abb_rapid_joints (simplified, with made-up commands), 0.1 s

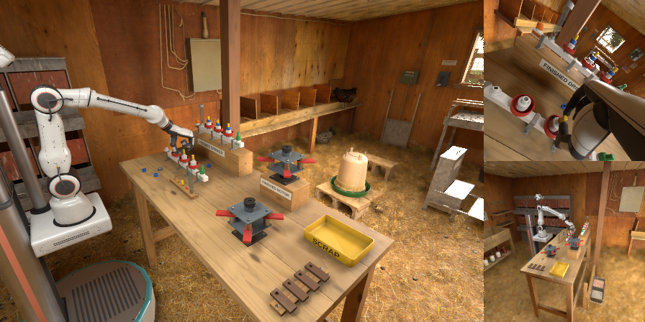R joints 3 -1 113 -2 33 -17, 632 4 977, 5 0 -100, 100 2 5, 5, tips 24 48 154, 25 86 156, 9 61 98, -14 57 85, -31 57 78. Torso joints 402. Base. Camera 76 -1236 1522, 56 72 -41, 79 -61 0
MoveAbsJ [2.9,-1.4,113.2,-2.5,32.9,-16.6], v10, fine, tool0;
g_MoveTo 4.7;
Set_thumb [23.9,47.5,154.2];
Set_index [25.2,85.5,155.9];
Set_middle [9.4,61.5,98.0];
Set_ring [-14.1,57.2,85.3];
Set_little [-30.9,56.9,77.9];
Set_torso [402.0];
Set_base [0.0,0.0,0.0];

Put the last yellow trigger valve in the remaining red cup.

g_MoveTo 4.8;
Set_thumb [23.9,47.9,154.2];
Set_index [25.3,86.1,156.6];
Set_middle [9.3,61.7,103.9];
Set_ring [-14.1,57.2,88.3];
Set_little [-29.9,54.9,81.9];
